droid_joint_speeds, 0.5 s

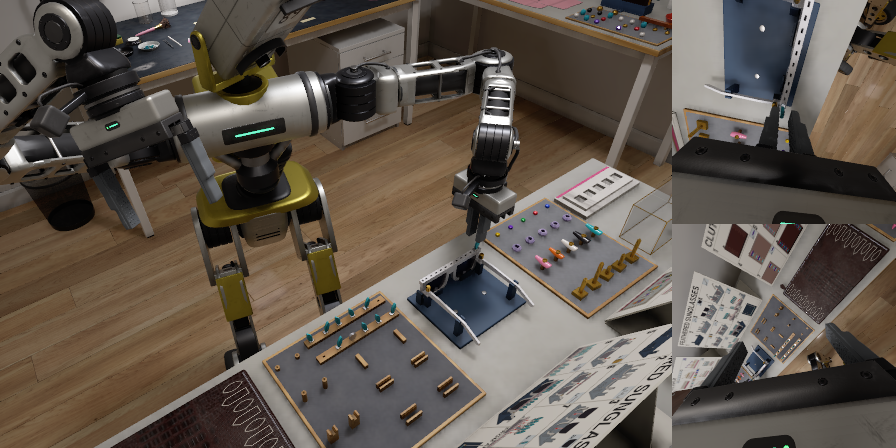R joints 122 41 -72 95 -75 103 -93, 431 -152 433, 40 19 -90, -36 -87 -34, 110. L joints 90 88 -88 123 91 -92 -39, 327 369 121, 0 0 -100, -96 -27 0, 14. Torso joints 346. Base. Camera 935 -95 799, -72 21 -66, 32 94 -5

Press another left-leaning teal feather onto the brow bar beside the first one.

[0.00, 0.00, 0.00, -0.01, 0.00, 0.01, 0.00, 0.00, 0.30, -0.33, -0.14, 0.05, 0.14, -0.09, 0.39, 0.84, -0.002, 0.000, 0.000, 0.000]
